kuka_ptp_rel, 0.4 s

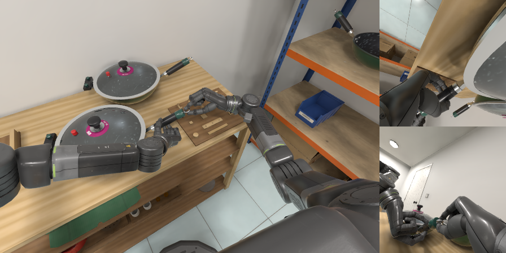R joints 25 25 -1 65 121 -77 -71, 512 -209 154, 15 88 -45, 44 35 83, 0, tips 15 35 125, 16 56 126, 6 44 74, -10 40 66, -22 39 59. L joints 75 8 -112 92 8 -50 -53, 520 -111 107, 97 -25 -2, 13 44 89, 24, tips 15 -27 124, 24 -66 126, 7 -66 125, -10 -43 55, -22 -42 51. Torso joints 386. Base. Head -22 50. Camera 64 -31 634, 60 -24 -77, -38 -93 0

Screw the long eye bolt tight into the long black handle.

R: PTP_REL {A1 -10.39, A2 7.12, A3 -4.48, A4 19.64, A5 -7.73, A6 26.55, A7 38.52}
R: SET_thumb({thumb_x 0.1, thumb_y 5.9, thumb_z 0.1})
R: SET_index({index_x -0.1, index_y -0.7, index_z 0.1})
L: PTP_REL {A1 0.00, A2 0.00, A3 0.01, A4 0.06, A5 -0.02, A6 -0.06, A7 0.01}
L: GRIP(9.1)
